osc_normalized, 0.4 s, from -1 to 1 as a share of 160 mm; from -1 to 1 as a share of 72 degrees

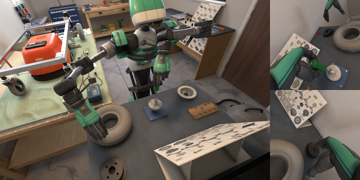R 599 -460 191, 0 0 -100, 89 46 0, 96, tips 15 -10 124, 21 99 126, 4 104 126, -12 104 122, -28 102 103. L 498 -119 261, 0 0 -100, -84 54 0, 24, tips 15 -28 124, 24 -67 125, 7 -66 125, -10 -42 57, -22 -41 51. Base. Camera 950 -368 690, -70 19 -69, 33 94 -7

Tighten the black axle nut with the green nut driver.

[0.000, 0.000, 0.000, 0.000, 0.000, 0.000, -1.00, 0.000, 0.000, 0.000, 0.000, 0.000, 0.000, 0.000, 0.000, 0.000, 0.000, 0.000, 0.000, 0.000, 0.000, 0.000, 0.003, 0.001, 0.001, -0.005, -0.005, -0.613, 0.81, 0.000, 0.000, 0.000, 0.000, 0.000, 0.000, 0.000, 0.000, 0.000, -0.006, -0.007, -0.006, 0.000, 0.000, 0.000, 0.000, 0.000, 0.000]
